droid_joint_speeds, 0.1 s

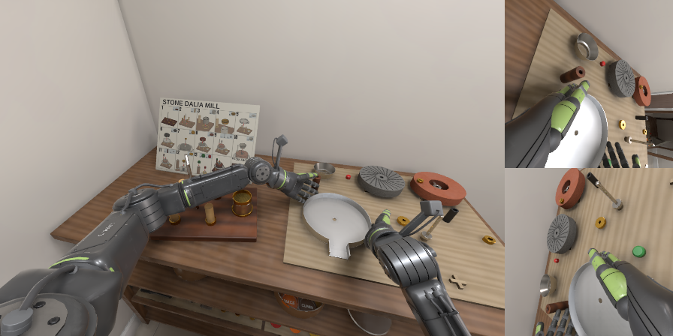R joints 33 15 -39 111 6 -74 149, 575 -19 107, 65 74 -19, 50 -60 -63, 29, tips 56 104 74, 27 144 96, 5 153 103, -19 148 93, -42 126 81. L joints 60 40 -62 86 86 -39 94, 604 60 109, 5 -98 -17, -77 -15 62, 29, tips 55 -104 74, 26 -144 97, 4 -153 103, -19 -149 92, -42 -127 80. Torso joints 361. Base. Head 28 36. Camera 101 42 526, 72 38 -58, 47 -89 0

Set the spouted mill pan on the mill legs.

[0.06, -0.01, 0.03, 0.06, 0.05, -0.11, -0.02, 0.71, 0.000, 0.000, 0.000, 0.000, 0.000, 0.000, 0.000, 0.000, 0.000, 0.007, -0.015, 0.010, 0.000, 0.000, 0.000, 0.05, 0.03, 0.04, 0.02, 0.03, -0.07, 0.02, 0.71, 0.000, 0.000, 0.000, 0.000, 0.000, 0.000, 0.000, 0.000, 0.000, 0.000, 0.013, 0.009, 0.005, 0.021, 0.015, 0.000, 0.000, 0.000, 0.00, 0.00, 0.00]
